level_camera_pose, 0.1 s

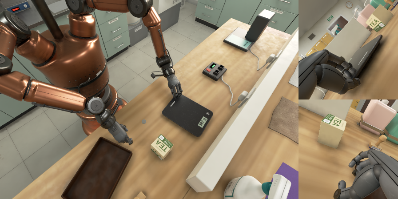R -97 650 235, 34 92 18, 46 0 -89, 22, tips 13 15 91, 13 64 92, 5 37 63, -9 34 55. L 136 670 465, 23 80 -55, -30 60 74, 12, tips 13 -24 104, 18 -48 105, 3 -50 105, -11 -46 102. Camera 692, -1 83 55, 100 1 0
R476663309534592518546500411022t500500500i500500500m500500500r500500500 L534667366523580445470560574012t500500500i500500500m500500500r500500500

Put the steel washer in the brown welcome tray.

R481664316535592516541500409023 L534668366523580445470560574000t500494499i500502499m500501500r500501500
